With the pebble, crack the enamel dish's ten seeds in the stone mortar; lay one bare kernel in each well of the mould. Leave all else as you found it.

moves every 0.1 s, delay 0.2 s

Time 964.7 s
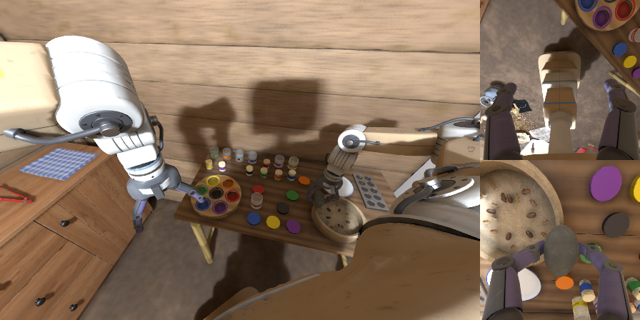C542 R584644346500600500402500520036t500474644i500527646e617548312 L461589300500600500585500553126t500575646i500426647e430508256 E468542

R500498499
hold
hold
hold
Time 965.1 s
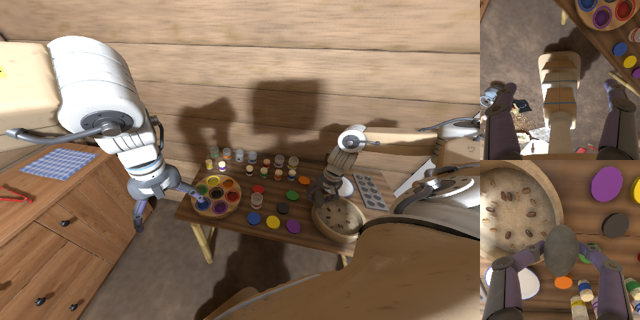C542 R584644346500600500402500520036t500474644i500527646e617548312 L461589300500600500585500553126t500575646i500426647e430508256 E468542

hold
hold
hold
hold
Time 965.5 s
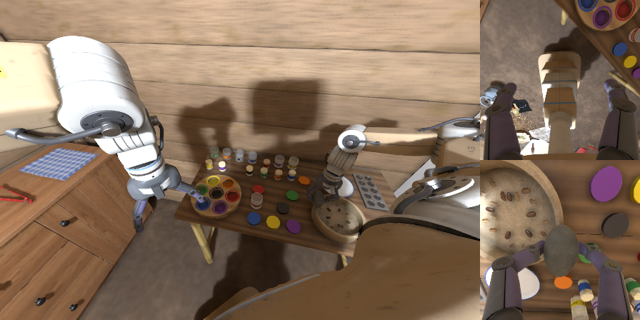C542 R584644346500600500402500520036t500474644i500527646e617548312 L461589300500600500585500553126t500575646i500426647e430508256 E468542

hold
R504494510
R508492523500499500500
R511499534
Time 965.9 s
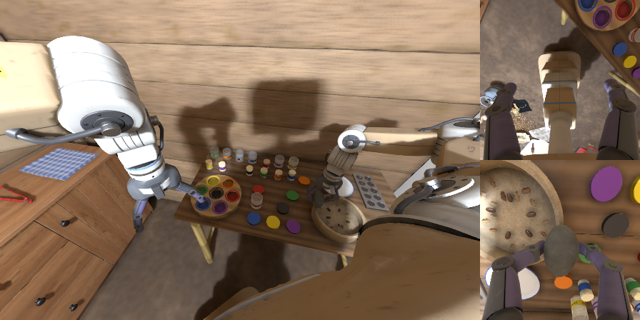C542 R584644346500600500402500520036t500474644i500527646e617548312 L461589300500600500585500553126t500575646i500426647e430508256 E468542

R512509540500499500500
R511523534
R508533522501499499500
R504534511
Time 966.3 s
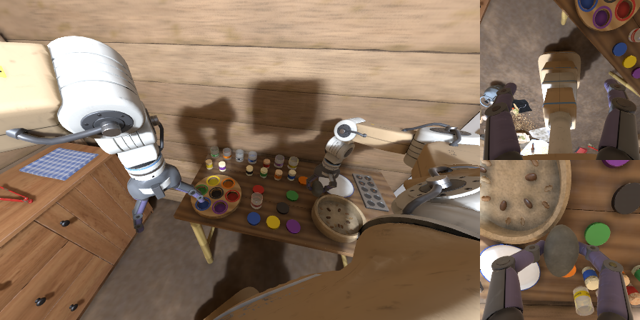C542 R590646363499600499402499519036t500474644i500527646e611555317 L461589300500600500585500553126t500575646i500426647e430508256 E468542

R502530503
R501523499
R500515498t500524491i500462483
R500506498t500509498i500486497
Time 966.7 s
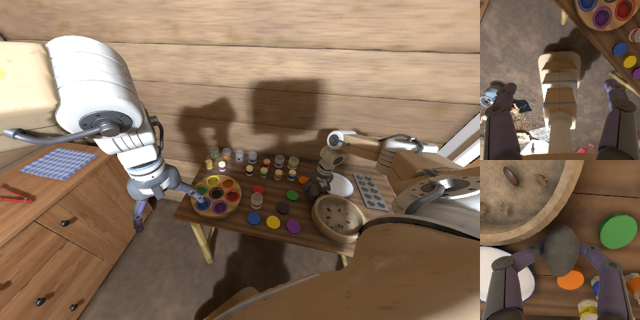C542 R591661367500600500402500518036t500474644i500527646e602565321 L461589300500600500585500553126t500575646i500426647e430508256 E468542

Rt500499500i500501500
R499500498500499500500t500497500i500503501
Rt500496499i500505500
Rt500491500i500509500
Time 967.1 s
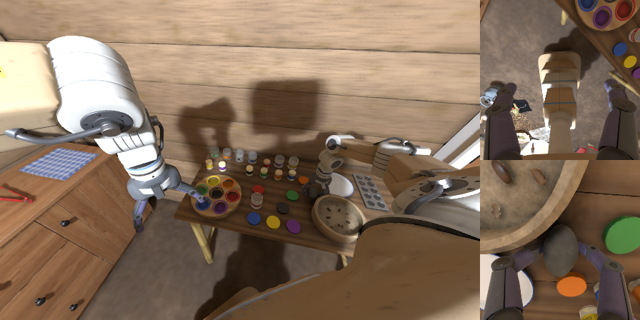C542 R592664368500600500402500518039t500472645i500528646e600567322 L461589300500600500585500553126t500575646i500426647e430508256 E468542

R500497498t500491501i500508500
Rt500494501
Rt500498501
hold
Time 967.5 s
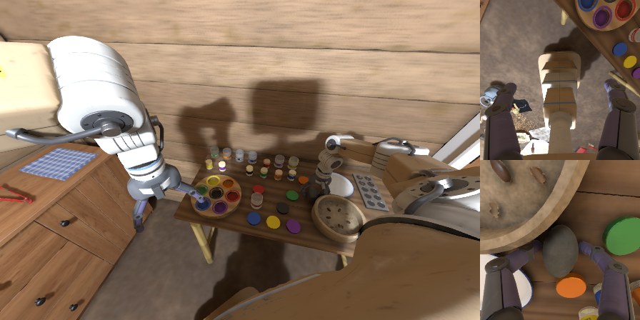C542 R591665368500600500401500517056t500463645i500536646e600567322 L461589300500600500585500553126t500575646i500426647e430508256 E468542

R499497498
R499491499
R499485499
R499488498
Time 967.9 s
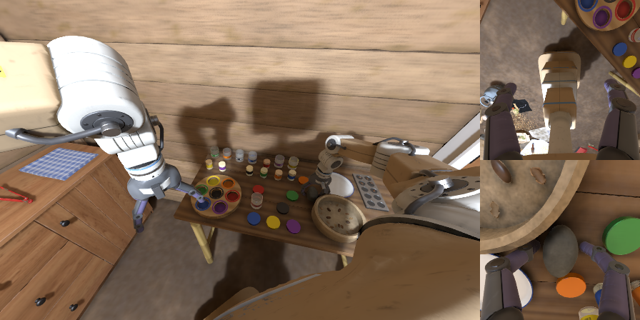C542 R591664368500600500402500517058t500463646i500537646e600567322 L461589300500600500585500553126t500575646i500426647e430508256 E468542

R499494498
hold
hold
hold
